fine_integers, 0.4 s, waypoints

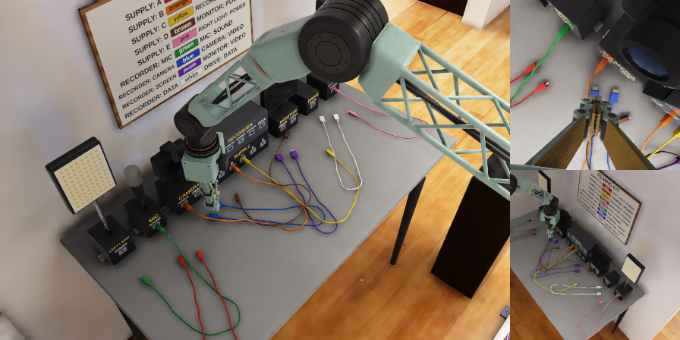R 941 215 70, 0 0 -100, 53 -85 0, 0. Base. Camera 211 726 1168, 49 -46 -74, -72 -69 -4
94146,21536,6952,30180,8663,-23,0,0,0,0

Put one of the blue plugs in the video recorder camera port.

94016,21540,4587,29969,9366,-27,0,-1,6,3
